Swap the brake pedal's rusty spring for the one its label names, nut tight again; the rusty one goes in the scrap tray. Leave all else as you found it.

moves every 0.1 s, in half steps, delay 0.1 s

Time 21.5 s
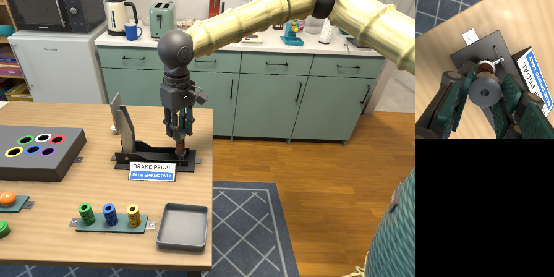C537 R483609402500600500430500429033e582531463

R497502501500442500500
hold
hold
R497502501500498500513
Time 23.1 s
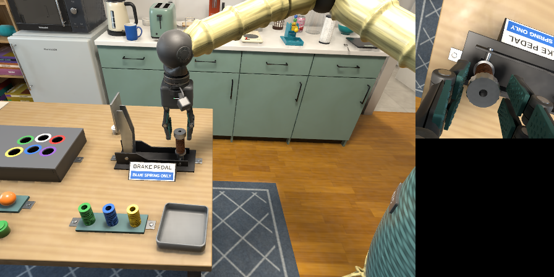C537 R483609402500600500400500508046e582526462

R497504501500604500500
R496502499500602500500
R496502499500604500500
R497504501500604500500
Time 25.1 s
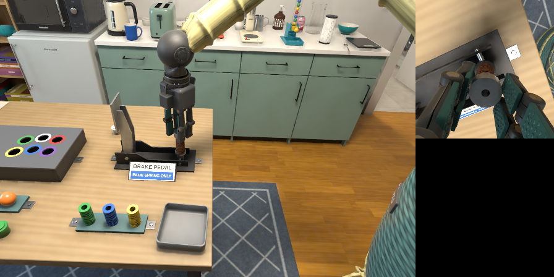C537 R483609402500600500572500431032e577494443

R495502502500416500490
R495502502500394500490
R495502502500388500500
R495502502500388500500
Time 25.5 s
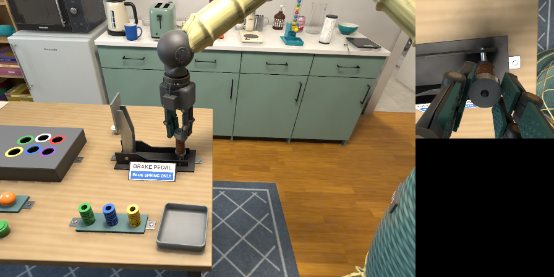C537 R483609402500600500596500470031e578499447

R493502502498388499500e521534531
R493502502498390499500
R493502502497392501500
R493502502499394502500
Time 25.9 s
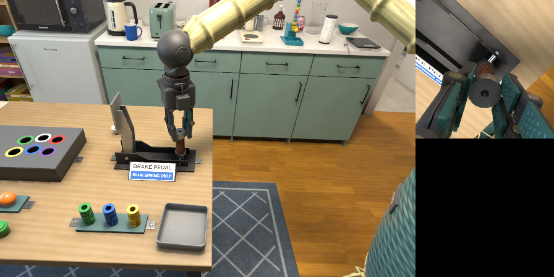C537 R483609402501600500587499549031e580508453

R493502502499394502500
R493502502499394502500
R493502502499394502500
R493502502497394501500
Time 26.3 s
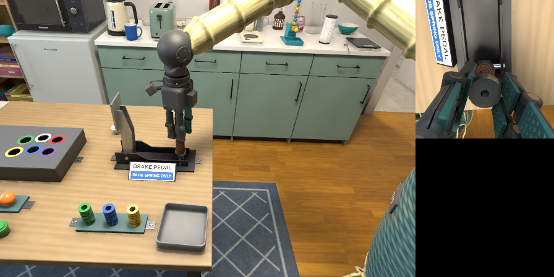C537 R483609402501600500537500593031e581514456

R493502502498392499500
R493502502498392499500e514520515
R493502502497394501500
R493502502497394501500
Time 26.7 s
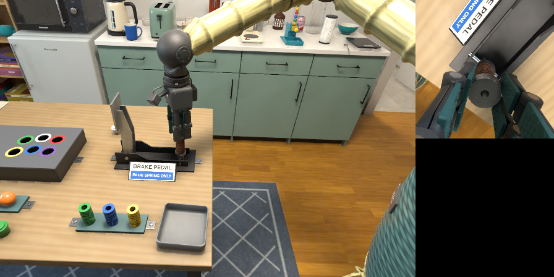C537 R483609402501600501461500592031e581520459

R493502502497392501500
R493502502498394499500
R491502501498394499500e511518512
R491502501498394499500e511520512
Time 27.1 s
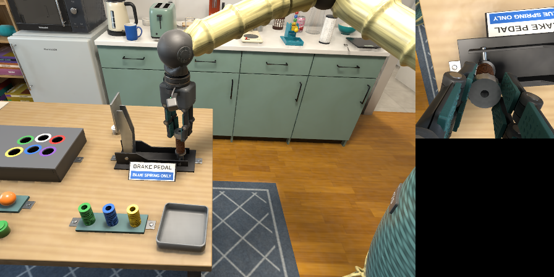C537 R483609402500600501404500529031e582525461

R493502502500392500500
R493502502500394500500
R493502502500394500500
R493502502500392500500
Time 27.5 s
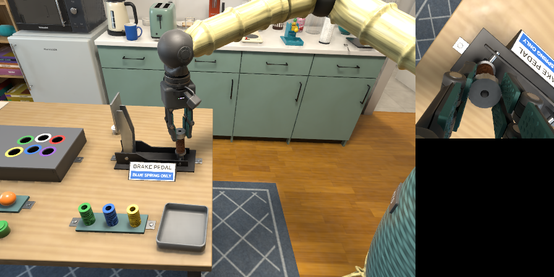C537 R483609402500600500411500454031e582530463

R493502502500392500500
R493502502500400500500e508512507
R493502502500436500500
hold
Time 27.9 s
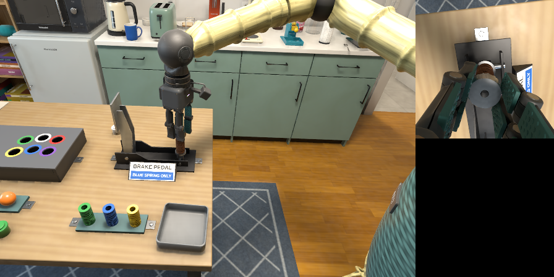C537 R483608402500600500468500405031e583534464

hold
R491502501500498500500
hold
R497504501500500500500
hold
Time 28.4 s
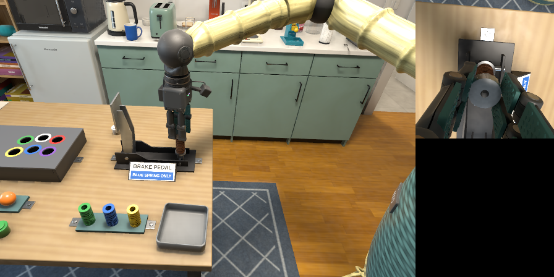C537 R483608402500600500477500403031e582535464

hold
hold
R494502500500492500515
R491502501500494500500
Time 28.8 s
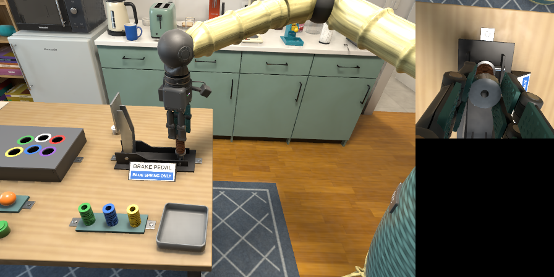C537 R483608402500600500478500403031e583535464

R493502502500534500500
R497504501500578500500
R498502499500598500500
R498502499500604500500
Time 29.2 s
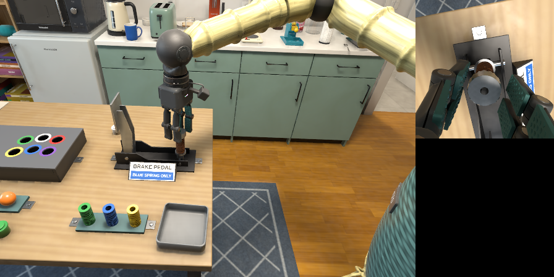C537 R482608402500600500445500416046e582533463

R497502501500604500500e511476499
R499504502500604500500
R499504502500604500500
R497502501500604500500
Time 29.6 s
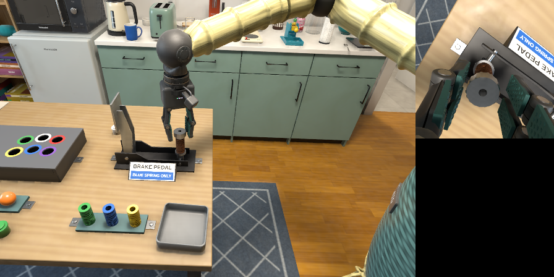C537 R482608402500600500402500479046e582530462

R496502499500604500500
R497504501500604500500
R497504501500604500500e508470494
R497504501500604500500
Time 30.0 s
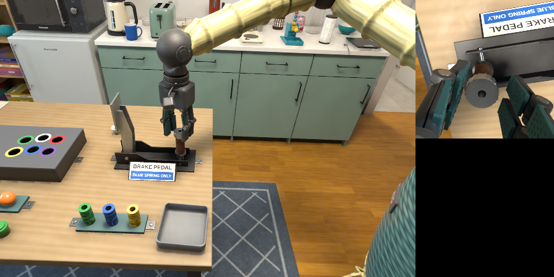C537 R482608402500600500415500553046e582524461

R497502501500604500500
R497502501500604500500
R498502499500604500500
R497502501500604500500e508462490
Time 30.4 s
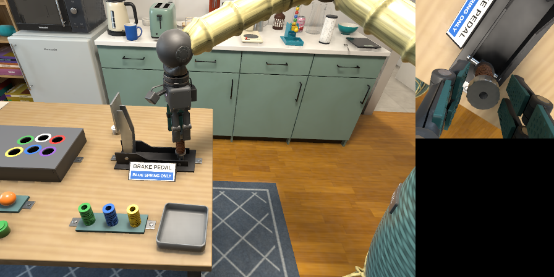C537 R482608402500600500477500597046e581519459

R497504501500604500500
R498504499500604500500
R498502499500602500500
R498502499500602500500
